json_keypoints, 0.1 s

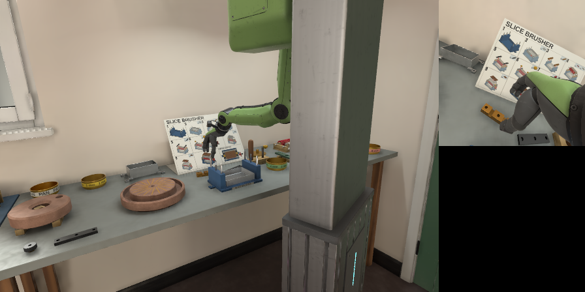R 536 -246 119, 16 12 -98, 91 -39 10, 68, tips 15 7 124, 24 91 125, 6 90 125, -10 40 66. Base. Camera -288 544 438, 67 -70 -25, -73 -68 -5
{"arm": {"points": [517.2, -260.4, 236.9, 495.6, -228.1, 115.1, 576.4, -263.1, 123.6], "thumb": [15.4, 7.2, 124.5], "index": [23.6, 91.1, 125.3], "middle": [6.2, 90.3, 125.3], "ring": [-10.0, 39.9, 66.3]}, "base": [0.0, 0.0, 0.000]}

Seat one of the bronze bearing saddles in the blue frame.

{"arm": {"points": [534.3, -267.6, 198.5, 520.6, -230.1, 80.5, 579.9, -261.7, 82.7], "thumb": [15.3, 16.5, 124.5], "index": [23.6, 78.1, 125.3], "middle": [6.3, 78.3, 125.3], "ring": [-9.9, 39.9, 66.8]}, "base": [-0.1, 0.0, 0.000]}
